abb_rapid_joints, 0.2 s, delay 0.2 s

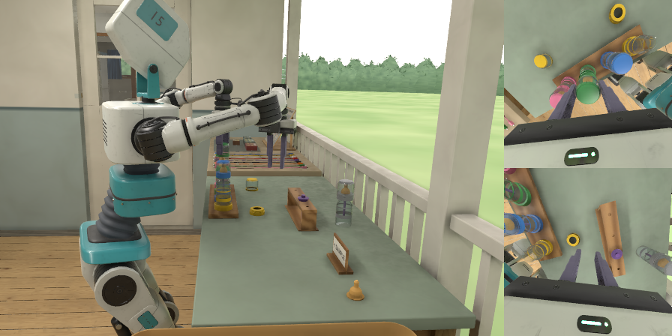R joints 107 15 -92 73 -75 97 11, 512 -54 194, 0 0 -100, 74 -67 -1, 34. L joints 109 51 -87 111 108 -102 21, 403 218 206, 0 0 -100, -66 -75 0, 57. Torso joints 326. Base. Camera -151 -1328 493, 40 89 -21, 92 -40 2
T_ROB_R: MoveAbsJ [106.8,14.6,-92.3,72.8,-74.7,96.5,11.0], vmax, fine, tool0;
T_ROB_R: g_MoveTo 34.2;
T_ROB_L: MoveAbsJ [109.4,50.6,-87.5,110.7,108.1,-101.8,20.7], vmax, fine, tool0;
T_ROB_L: g_MoveTo 56.6;
Set_torso [326.4];
Set_base [0.0,0.0,0.0];

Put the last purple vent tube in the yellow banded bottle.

T_ROB_R: MoveAbsJ [103.3,18.7,-94.4,63.2,-78.7,95.6,-3.1], vmax, fine, tool0;
T_ROB_L: MoveAbsJ [109.2,50.6,-87.5,110.8,107.9,-101.7,20.7], vmax, fine, tool0;
T_ROB_L: g_MoveTo 46.6;
